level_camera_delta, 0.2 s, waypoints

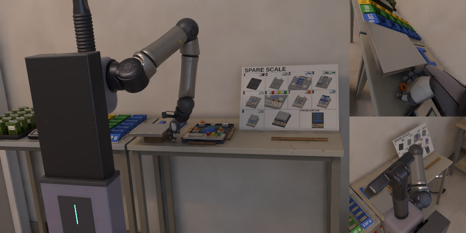R -52 536 1685, -20 98 -4, -21 0 98, 27, tips 12 19 104, 19 59 105, 5 58 105, -8 34 55. Base. Camera 550, -2 25 97, 100 8 0

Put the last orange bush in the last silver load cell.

R500503499499500500492t500505500i500496500m500496501r500500500 B500500500
